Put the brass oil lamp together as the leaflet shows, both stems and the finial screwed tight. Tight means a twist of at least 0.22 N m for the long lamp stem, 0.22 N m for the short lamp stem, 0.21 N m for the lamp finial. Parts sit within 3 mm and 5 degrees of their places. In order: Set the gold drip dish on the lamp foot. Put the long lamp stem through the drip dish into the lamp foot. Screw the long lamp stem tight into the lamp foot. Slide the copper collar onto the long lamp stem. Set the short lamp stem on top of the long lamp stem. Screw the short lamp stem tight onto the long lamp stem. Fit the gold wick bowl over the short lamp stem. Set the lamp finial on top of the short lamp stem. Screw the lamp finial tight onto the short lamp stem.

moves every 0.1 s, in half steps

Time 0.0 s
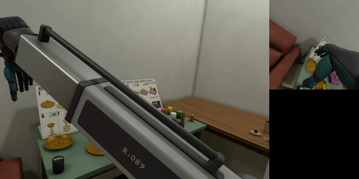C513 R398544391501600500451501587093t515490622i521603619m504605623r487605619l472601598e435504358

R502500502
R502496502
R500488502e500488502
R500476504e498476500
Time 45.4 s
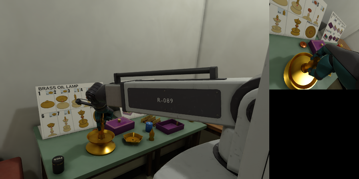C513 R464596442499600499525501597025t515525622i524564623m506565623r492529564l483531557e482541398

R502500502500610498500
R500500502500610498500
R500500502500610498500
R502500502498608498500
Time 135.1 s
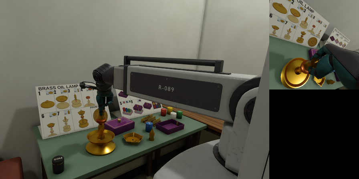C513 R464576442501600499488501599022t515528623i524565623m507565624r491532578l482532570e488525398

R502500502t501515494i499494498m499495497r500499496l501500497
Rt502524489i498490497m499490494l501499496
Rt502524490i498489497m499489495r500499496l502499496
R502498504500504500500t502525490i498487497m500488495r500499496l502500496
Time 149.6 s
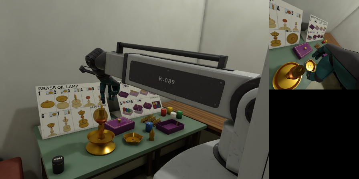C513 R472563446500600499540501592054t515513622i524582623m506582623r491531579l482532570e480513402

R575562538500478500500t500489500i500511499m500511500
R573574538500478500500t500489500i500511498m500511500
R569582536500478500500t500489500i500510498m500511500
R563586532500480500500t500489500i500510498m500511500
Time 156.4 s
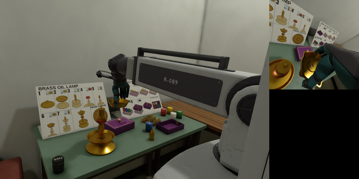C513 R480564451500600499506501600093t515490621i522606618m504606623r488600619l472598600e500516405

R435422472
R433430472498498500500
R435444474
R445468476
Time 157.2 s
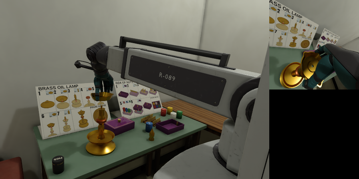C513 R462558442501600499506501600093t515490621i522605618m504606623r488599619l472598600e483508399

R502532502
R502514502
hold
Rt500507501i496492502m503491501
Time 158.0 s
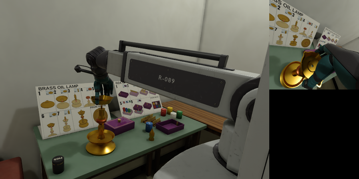C513 R462561442501600499505501600093t516490621i521605618m504606623r488599619l472598600e482512399

R502508504500500502500
R502514504502500504500
R502514502
R500510502t497507501
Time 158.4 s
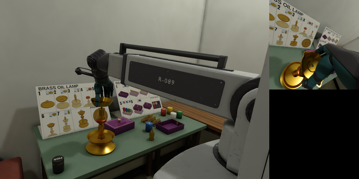C513 R462563442500600500505500600093t516490621i521605618m504606623r488599619l472598600e483514398

R500508502
R502508502
R502508502
R502508504
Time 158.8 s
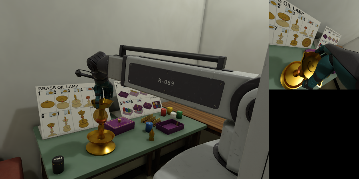C513 R462565442500600500505500600093t515489621i521605618m504606623r488599619l472598600e483516398

hold
hold
hold
R500504502
R500510502
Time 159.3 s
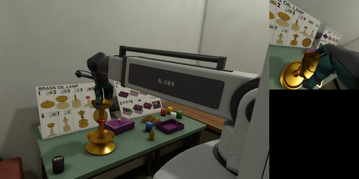C513 R462566443500600500505500600093t515489621i521605618m504606623r488599619l472598600e483516398

R500514502
R502512502498500500500
R502508502
hold
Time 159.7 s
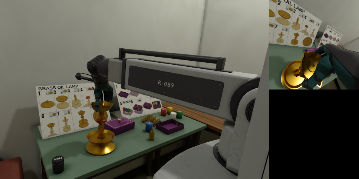C513 R462569443500600499505501600093t515489621i521605618m504606623r488599619l472598600e483518399

hold
hold
Rt500504500i498496501m502496501
Rt499500500i500501500m499500500
Rt500499500m500501500r500501500l500501500
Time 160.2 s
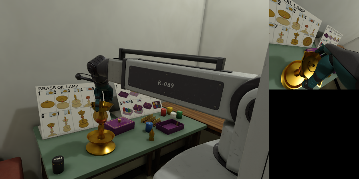C513 R462569443500600499505501600093t515489621i522606618m503607623r488599619l472598600e483518399

Rt500499499i500500499m500500499l500501499
Rt500499499i500501499m501500499r500502500l500502499
Rt500499499i500503498m501501499r500502500
Rt500495498i499507496m501505497r500505500l500506497
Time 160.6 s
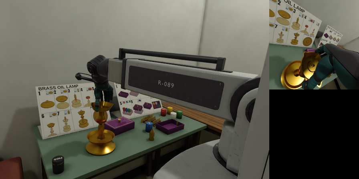C513 R462569443500600499505501600093t515487620i522609617m503608621r488602619l471600599e483518399

Rt502491495i499508494m501508494r500512495l500509494
Rt499491496i500508494m500509494r500511494l501509494
Ri500506495m500506496r500508495
Rt499497499i500501499r500507495l500505496
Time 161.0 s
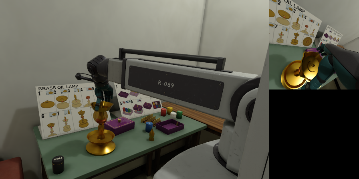C513 R462569442500600499505501600093t514477616i521619610m504618615r488614614l472610593e483518399

Rr500505497l499504496
Ri500498501
hold
hold
R500482502
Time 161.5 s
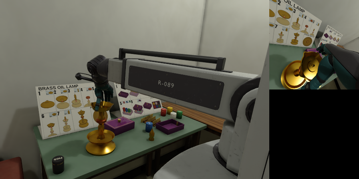C513 R462569442500600499505501600093t515476616i521617611m504618615r488618611l471613589e483518399

R502462502
R510450506500496500500
R522452511500494500500t500502500i500497502m500498501r500499501l500498502
R549474522500488500500t500506502i500493504m500495504r500495503l500495504
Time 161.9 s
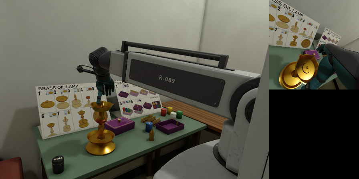C513 R464559443500600499503501600093t515477616i521616612m504618615r488618611l471613590e485511399

R573500534500480500500t500509504i500491506m500492506r500492505l500492506
R585524541500476500500t500511505i500490506m500490506r500490506l500490507
R590542545500476500500t500508504i500490505m500489504r500489505l501491506
R588554545500476500500i500489504m500489503r500489503l501492505
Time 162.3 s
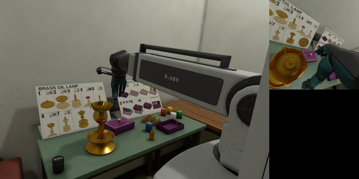C513 R481563451500600499487501599093t515488621i521604619m504607622r488607618l471602598e503514405

R585560543500478500500t500504501i500489503m500489501r500490501l501493504
R583564541500478500500t500505501i500490503m500490501r500491500
R583566537502478500500t500507500i500491502m500490500r500491500l500496502
R585564533502478500500t500508500i500492501m500490500r500490500l500496502
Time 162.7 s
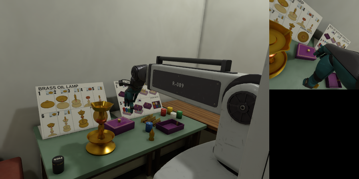C513 R499577460500600499470501595083t515494622i521591622m504594623r488595619l472595602e522525413

R587564531500478500500t500509500i500491501m500490500r500489500l500494503
R589564525500478500500t500509500i500490500m500489500r500489500l500492503
R589564521500478498500t500510500i500494500m500489500r500489500l500491503
R587560515500480498500t500511500m500495500r500495500l500490503
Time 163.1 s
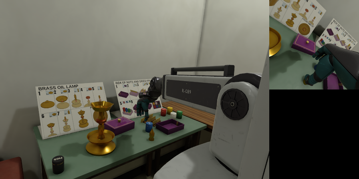C513 R517591465499600499454501589060t515505622i521580623m504580623r488581619l472586605e540536419

R580556511500482500500t500510500i500496500m500496500r500496500l500496501
R564544508502484500500t500509500l500495501
R542530505500490498500t500499500i500498500m500498500
R520514503500496498500t500504499i500495499m500497499
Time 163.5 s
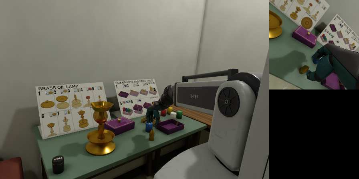C513 R531600467499600499445500583046t515515622i521577623m504576623r488577619l472579607e553544422

R506506502t500500499i500499500m500500499
Rt500504500
Rt500499500m500501500
Rt500503500i500498500m500499500
R500500502t500499500i500501500m500500501
Ri500501500m500501500
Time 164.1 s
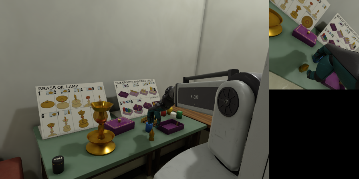C513 R532601467500600499444501583043t515517622i521575623m504576623r488577619l472578607e553544423

Rt500504500i500498500m500499500
Rt500502500i500501500m500501500
Ri500501500m500500501
Rm500501500
hold
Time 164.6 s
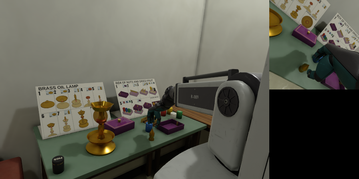C513 R532601467500600499444501583042t515519622i521576623m504576623r488577619l472578607e553544423

hold
R498500500
hold
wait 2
R500518502
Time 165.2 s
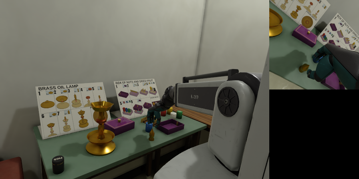C513 R532601467500600499444501583043t515519622i521576623m504577623r488577619l472578607e553544422

R500536502
R498550502
R498554502500498500500t500501500i500498500m500499500r500499500l500495501
R498550502t500505500i500495500m500496500r500495500
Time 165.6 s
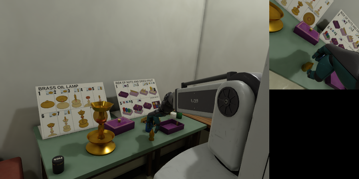C513 R531610467500600499444501583042t515519622i521576623m504576623r488577619l472577607e553552423

R500540502
R500524500t500501500i500499500m500499500r500496500
Rt500504499i500497500m500499500
Rt499500500i500499500l501501500
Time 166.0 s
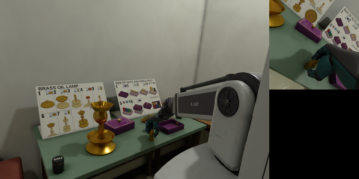C513 R531616467500600499444500583035t515523622i521572623m504573623r488572619l472573608e553557423

Rt500501500i500498500l501500500
Ri500498500r500499500l500501500
Rt500503500i500495500m500496500r500496500l500497500
Rt500504500i500495500r500495500
Ri500494499m500496500l500496500
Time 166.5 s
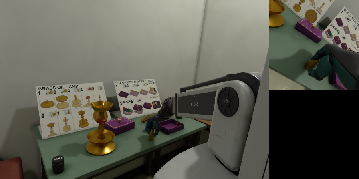C513 R531616467500600499444500583028t515526622i521567623m504570623r488568619l473571608e553556423

Rt500501500i500499499m500496500r500496500l500496500
Rt500499500m500496500r500496500l500495500
Ri500501500m500496500r500496500l500495500
Ri500503500m500496500r500496500l500495500
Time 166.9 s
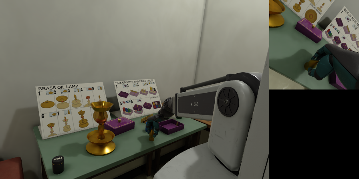C513 R531616467500600499444500583026t515525622i521567623m504565623r488563619l472566608e553556423

Rt500501500m500501500r500499500l500499500
Rt501506499i500499500m500500499
Rt501507498m500499499
hold
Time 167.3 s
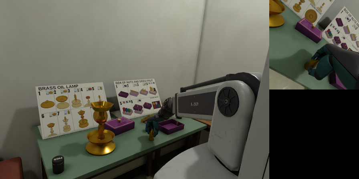C513 R531616467500600499444500583025t515527621i521568623m504566623r488562619l472565608e553556423

Rt500506499i500497500m500497500l500499500
Rt500506499m500496499
Rt500508498i499496499
R500498502
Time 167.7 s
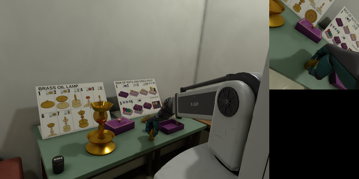C513 R531616467500600499444500583024t515528621i521568623m504565623r488562619l472564608e553556423

R500486502t500510498i500494499m500495499r500498500l500499500
R496468500i500494499
R482446497500496500500t501510497
R466432491500492500500t501512497i500494499m501494498l500499500
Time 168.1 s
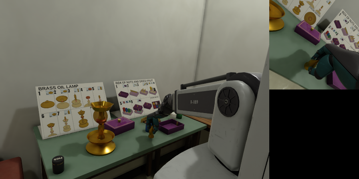C513 R530609466500600499443501582023t515528622i521567623m503565623r488561619l472563608e552551423

R450424488500488500500t501513496i500493499
R437422484500484500500t501514496
R433422482500482500500
R431422482500482502500t501513496
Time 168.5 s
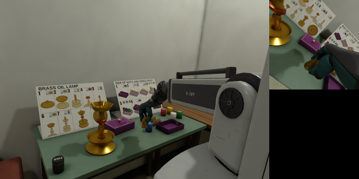C513 R518593463501600500434501575022t515529622i522567623m504565623r488560619l472562608e544538421

R431422480498482502500i499492498m500493498
R431422478498482502500
R433422478500482502500
R433422476500484502500
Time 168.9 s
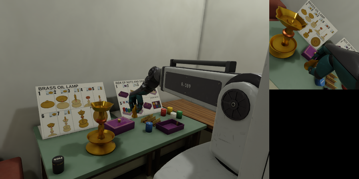C513 R503576458500600500425500566022t515529622i521567623m504565623r488560619l472562608e534524419

R433422474500484502500
R433424474500482502500
R433424474498480502500
R433426472498482500500
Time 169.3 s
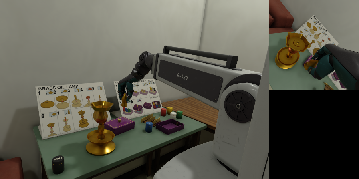C513 R489559452500600500417500556022t515529622i521567623m504565623r488560619l472562608e524511417

R427432470500480500500
R421444471500478502500
R419462471498478502500
R423480473498480502500
